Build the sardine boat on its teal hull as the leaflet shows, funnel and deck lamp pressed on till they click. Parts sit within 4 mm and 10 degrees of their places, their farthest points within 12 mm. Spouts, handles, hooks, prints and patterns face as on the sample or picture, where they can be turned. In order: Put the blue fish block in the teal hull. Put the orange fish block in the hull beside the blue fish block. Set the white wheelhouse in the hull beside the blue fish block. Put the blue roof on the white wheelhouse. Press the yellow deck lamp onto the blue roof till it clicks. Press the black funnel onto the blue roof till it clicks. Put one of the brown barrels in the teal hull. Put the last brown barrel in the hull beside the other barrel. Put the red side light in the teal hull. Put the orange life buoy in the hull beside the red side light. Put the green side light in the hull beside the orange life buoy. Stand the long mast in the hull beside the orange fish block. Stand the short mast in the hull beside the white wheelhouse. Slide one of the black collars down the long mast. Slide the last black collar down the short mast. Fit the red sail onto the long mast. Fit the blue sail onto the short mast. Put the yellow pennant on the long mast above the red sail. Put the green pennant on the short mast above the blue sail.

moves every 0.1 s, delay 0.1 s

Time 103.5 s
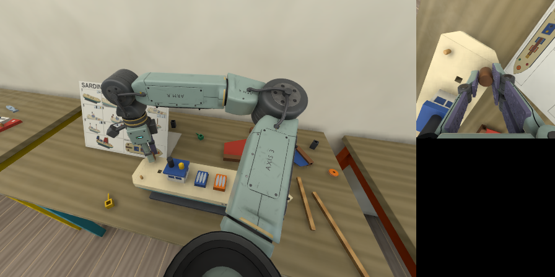C545 R450604334500600499468500595022e540548324 E512544

hold
hold
R500501500500500500512
hold
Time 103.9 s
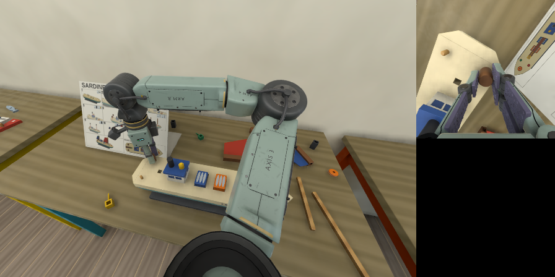C545 R450605334500600500468500595022e540549324 E512544

hold
R500500500
hold
hold
R500489500
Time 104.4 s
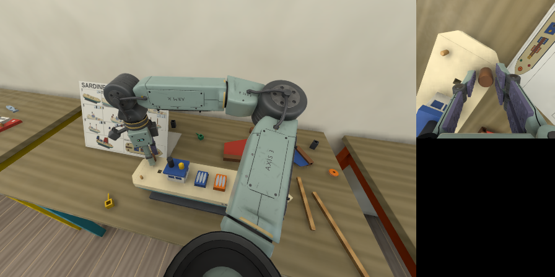C545 R450605334500600500468500595034e540549324 E512544

R501477501
R506473504500502500500
R514477508500504500500
R527483517500506500500
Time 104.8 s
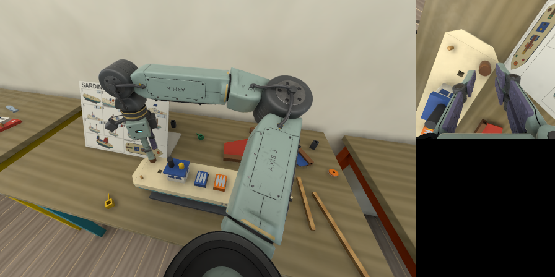C545 R452597335500600500470500595034e540546322 E512544

R539489524500509500503
R549496529499512500500
R553501532500514499504
R554504533500517499500
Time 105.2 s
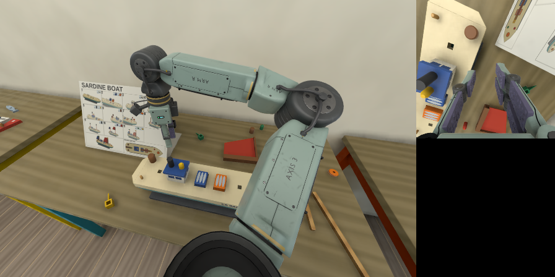C545 R469593345499600499484501599034e551546316 E512544

R554505532500518499506
R554507532500519500500
R554507533500520500500
R553507533500521499500
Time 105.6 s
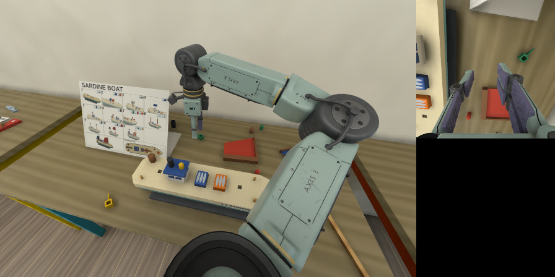C545 R491595359499600499511501599040e563549308 E512544

R553507532501521499500
R553507532501521499500
R554507533501521499500
R552508532500520499500
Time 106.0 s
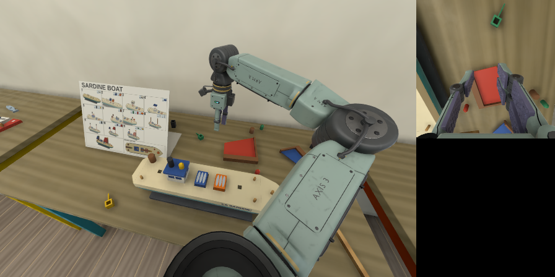C545 R514598374499600499541501591040e569551304 E512544

R552508532500519499500
R552508532501518499500
R553509533501518499500
R553512533501516499500
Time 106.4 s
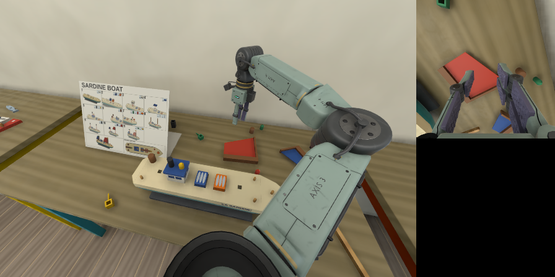C545 R537601387500600499565501576040e570553304 E512544

R549515531501513499500
R543520527501511499500
R532523521501508499500
R518524513501505499500
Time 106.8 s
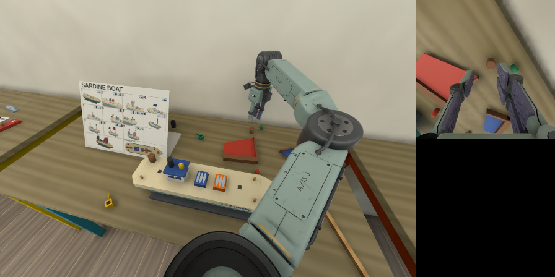C545 R557608399499600499578501562040e566558310 E512544

R507522506
R500514502
hold
hold
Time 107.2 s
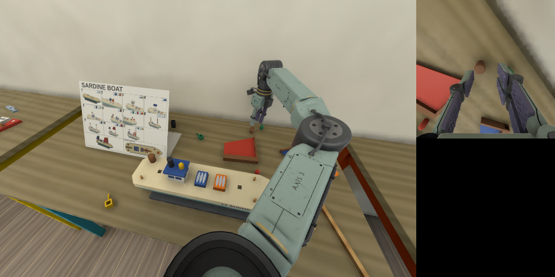C545 R560616402500600499580500560040e565563312 E512544

hold
R496507498
R494515495
R495520495
